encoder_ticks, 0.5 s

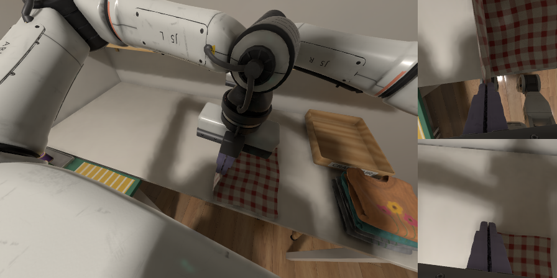R joints 100 -3 -92 66 -99 78 -114, 581 95 969, 38 12 -92, 9 -99 -9, 2. L joints 111 23 -93 119 -69 91 -80, 313 72 966, -1 11 -99, 8 -99 -11, 2. Torso joints 313. Base. Head 24 49. Camera 141 32 1279, 60 26 -76, 41 -91 0
3185,2019,1007,2798,924,2930,750,2,3310,2310,990,3407,1260,3086,1137,2,313,0,0,2048,2321,2609

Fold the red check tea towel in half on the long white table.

3182,1996,1010,2775,925,2923,735,0,3312,2327,990,3418,1263,3088,1147,0,313,0,0,2039,2320,2609
